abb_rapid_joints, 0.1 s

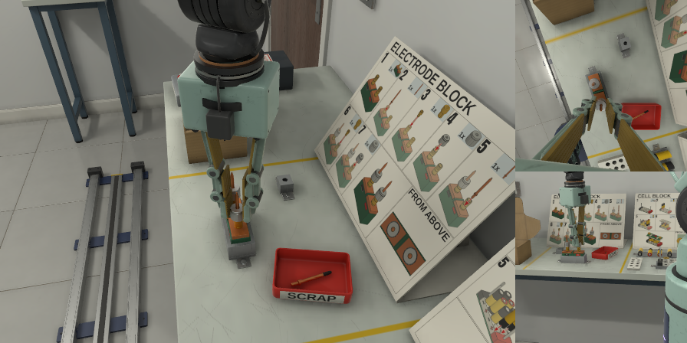R joints 43 36 113 0 30 163, 544 -475 103, 0 0 -100, -43 -90 0, 25. Torso joints 151. Camera 41 -412 574, 77 -15 -62, -20 -98 -1
MoveAbsJ [42.8,36.5,113.1,0.1,30.4,162.7], vmax, fine, tool0;
g_MoveTo 24.5;
Set_torso [150.6];

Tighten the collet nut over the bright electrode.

MoveAbsJ [42.7,36.5,113.1,0.1,30.4,167.6], vmax, fine, tool0;
g_MoveTo 39.5;
